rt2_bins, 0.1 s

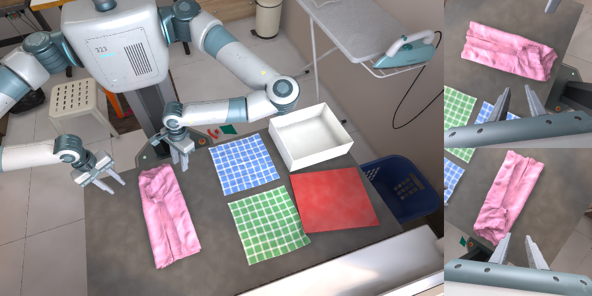R 430 -178 157, 8 15 -99, 41 -90 -10, 40. L 411 75 153, 10 -15 -98, -85 -53 -1, 40. Base. Camera 948 153 1048, -53 9 -85, 28 96 -7

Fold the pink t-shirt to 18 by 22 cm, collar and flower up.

0 124 128 126 129 132 112 176 123 124 125 129 129 121 175 128 128 128
